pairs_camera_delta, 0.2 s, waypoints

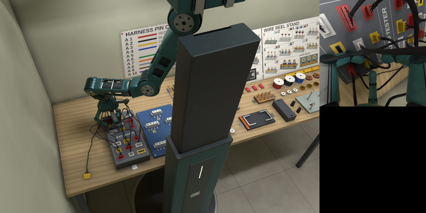R -234 93 1365, 10 91 41, -48 41 -78, 41, tips 0 -28 136, 25 15 137, -25 14 136. Base. Camera 1924, 2 -67 -75

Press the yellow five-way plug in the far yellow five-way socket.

position x=+0 y=+1 z=+1 rotation rx=+0.5 ry=-0.2 rz=-0.1 grip=+4 thumb thumb_x=+0 thumb_y=-2 thumb_z=+1 index index_x=+0 index_y=+0 index_z=+0 middle middle_x=-2 middle_y=+1 middle_z=+0 | base forward=+0 left=+0 turn_left=+0.0
